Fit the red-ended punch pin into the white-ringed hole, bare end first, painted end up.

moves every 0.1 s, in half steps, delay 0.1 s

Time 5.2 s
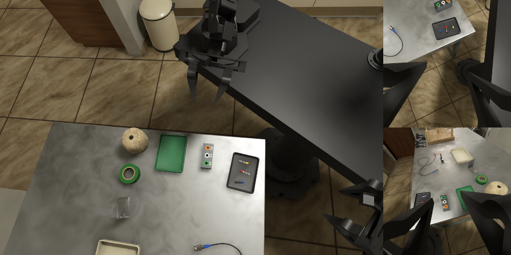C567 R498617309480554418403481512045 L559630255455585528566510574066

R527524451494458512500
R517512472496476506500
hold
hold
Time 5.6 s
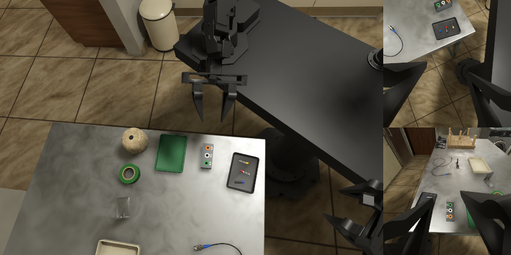C567 R502622302495549413404473490045 L559630255455585528566510574066

hold
hold
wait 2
R508508482498492496500
R517522464498482494500
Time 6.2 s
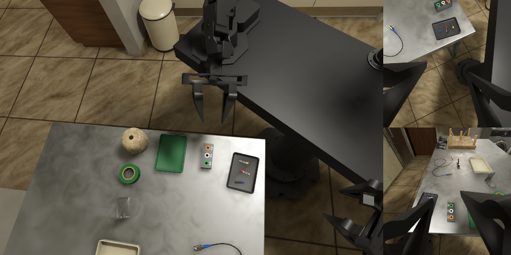C567 R502622302495549413404473490045 L559630255455585528566510574066

R525532451498468494500
R525526445498458494497
R525524449502448496500
R525526457508444498500
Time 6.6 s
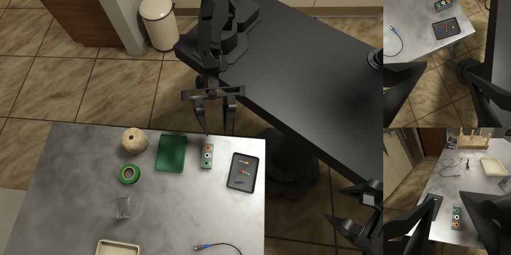C567 R506629295512550414406479475042 L559630255455585528566510574066

R523528463516442502500
R521528468522440504496
R521530472528438509500
R517532476534438515500
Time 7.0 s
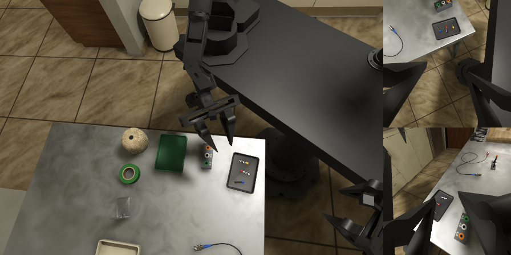C567 R510635290538558428418485445038 L559630255455585528566510574066

R517532476538438521500
R516534478539440527500
R514532478535446529500
R512528480531456529500
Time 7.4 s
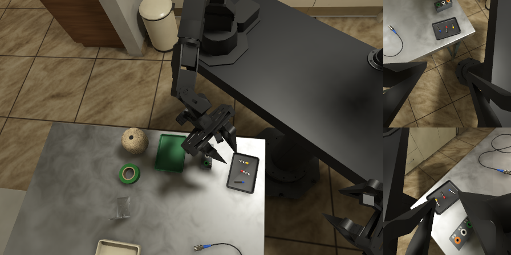C567 R512642287550576458441494419038 L559630255455585528566510574066

R506520482521470522500
R502514484514480516500
R500504486506488510500
R500496488
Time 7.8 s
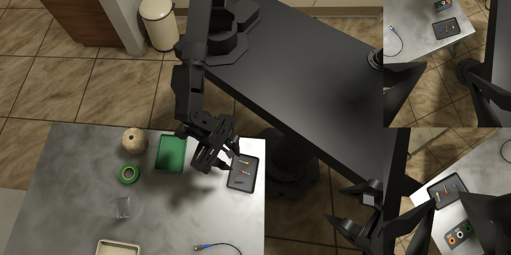C567 R514648286546586478456501410038 L559630255455585528566510574066

hold
hold
hold
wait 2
R522520489496494502483
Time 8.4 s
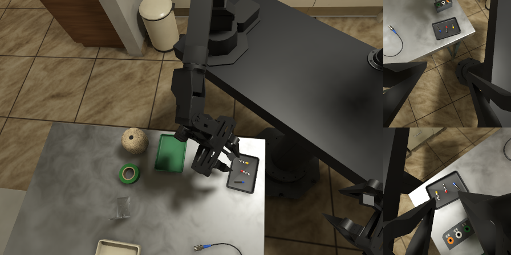C567 R514648285545587480457501410038 L559630255455585528566510574066

R540552485494488504500
R548574485494484506500
R546576489496484506500
R528560491500490504500
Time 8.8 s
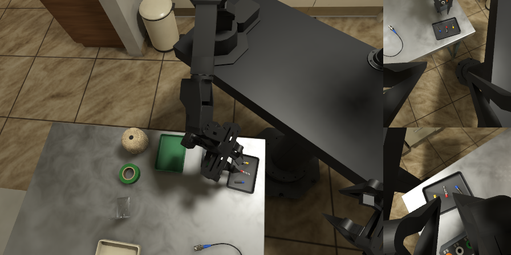C567 R519657284545588481464499407021 L559630255455585528566510574066

R514542488
R506522488
hold
hold
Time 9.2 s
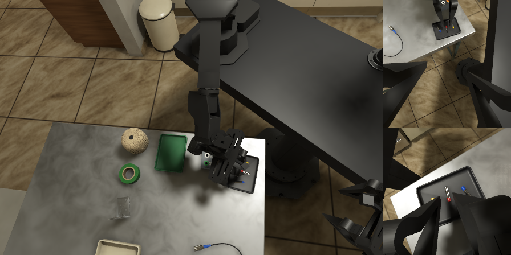C567 R521666284544589485466501406021 L559630255455585528566510574066

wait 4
R500496490496500500500
R498504492496500500493
R496506490
R496504490
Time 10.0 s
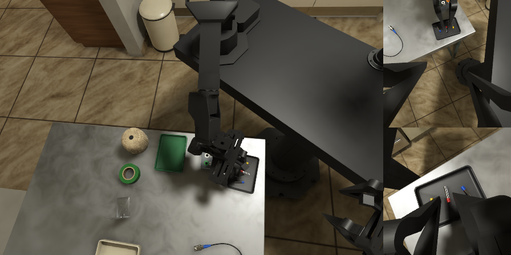C567 R521666284544589485466500406021 L559630255455585528566510574066

hold
hold
hold
hold
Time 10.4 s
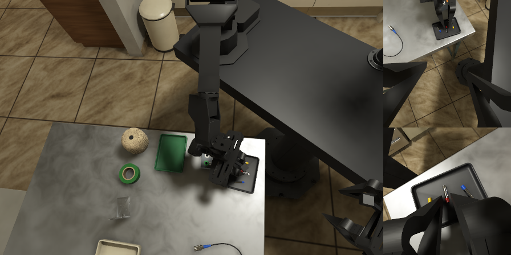C567 R521668284544589485467501406014 L559630255455585528566510574066

hold
hold
R498490490496502500494
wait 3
R498490490496502500495
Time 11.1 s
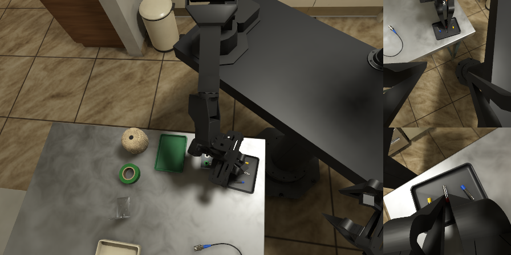C567 R521668283544589485467500406006 L559630255455585528566510574066

hold
hold
R498490492
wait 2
R496468492494508496500
R494444492492518490500
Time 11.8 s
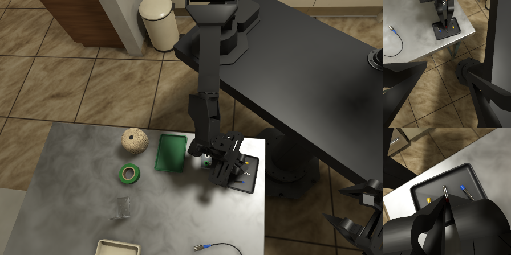C567 R521668283544588484466500406005 L559630255455585528566510574066

R492428494494536480500
R488418494499554470500
R488424494503564464500
R486432496507568460500
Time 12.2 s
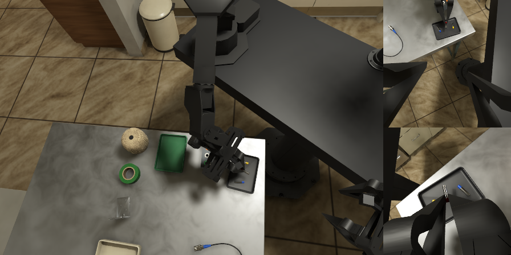C567 R520662284550584477449507415005 L559630255455585528566511574066

R486438498507568458500
R486440500509566456500
R484444500511566456500
R484446500511566456500
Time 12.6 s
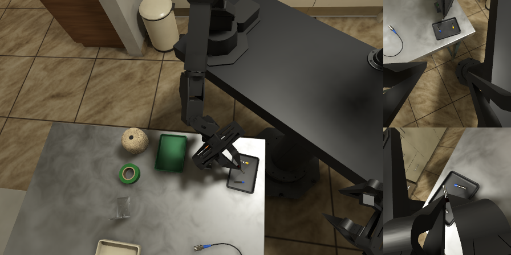C567 R519656284557574463425528440005 L559630255455585528566511574066

R482450500513566456500
R482452502513564454500
R480454502513564454500
R480456504513564452500
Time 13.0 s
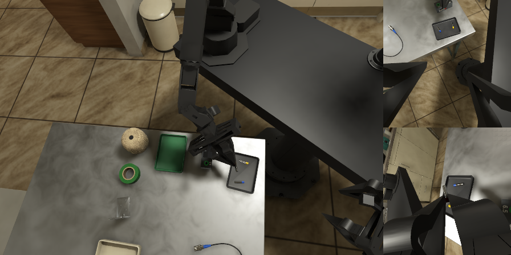C567 R516652285559564450420553474005 L559630255455585528566511574066

R478458504515562452500
R478458504515562450500
R476460503515562450500
R476462505515562450500
